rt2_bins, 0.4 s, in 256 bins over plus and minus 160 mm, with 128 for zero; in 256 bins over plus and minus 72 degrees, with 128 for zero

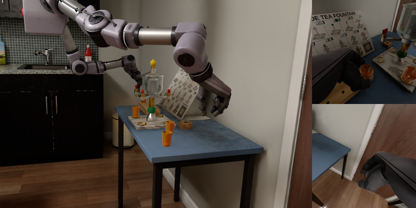R 467 -707 236, 3 26 -96, 100 2 4, 19, tips 14 30 125, 22 64 125, 5 63 125, -11 40 66, -27 38 60. L 531 193 115, -18 -46 -87, -94 35 0, 34, tips 15 -21 124, 23 -71 125, 5 -70 125, -12 -43 56, -28 -40 51. Base. Camera 31 -1458 440, 32 92 -21, 95 -32 3

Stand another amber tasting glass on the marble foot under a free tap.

0 128 128 128 128 128 128 205 128 128 128 128 128 128 128 128 128 128 128 128 128 128 128 154 59 118 118 132 116 203 128 128 128 128 128 128 128 128 128 128 128 128 128 128 128 128 128 128
